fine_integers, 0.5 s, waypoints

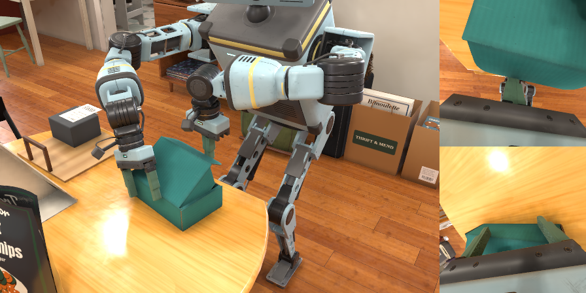R 653 3 51, 15 38 -91, -7 -92 -39, 99. L 478 77 107, -4 1 -100, -11 -99 -1, 0. Base. Camera 1184 651 690, -68 -52 -52, -61 80 0
65316,267,5052,-27351,1417,-1862,9906,47832,7662,10711,-31266,1793,708,0,0,0,0

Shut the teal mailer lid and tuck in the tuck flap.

65061,468,4828,-27383,1329,-1772,9893,50888,7201,7868,-31297,1794,405,24,17,-2,-2
